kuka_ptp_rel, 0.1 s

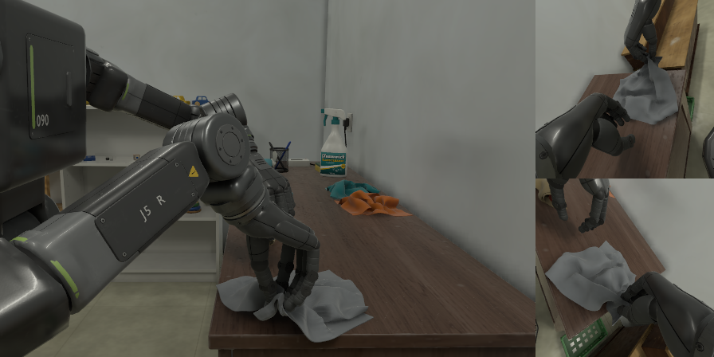R joints 32 44 -38 126 42 -78 23, 412 -149 857, 0 -1 -100, 85 52 0, 0, tips 15 42 125, 21 54 126, 3 50 125, -13 47 122, -28 49 109. L joints 63 42 -74 126 47 -70 39, 393 56 877, -1 0 -100, -74 67 1, 24, tips 15 -27 124, 21 -66 125, 4 -66 125, -12 -67 121, -28 -69 109. Torso joints 276. Base. Camera 377 -670 1108, 4 98 -18, 100 -4 1

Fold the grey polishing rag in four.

R: PTP_REL {A1 -0.27, A2 1.00, A3 0.60, A4 0.22, A5 1.13, A6 0.57, A7 -0.74}
L: GRIP(24.3)
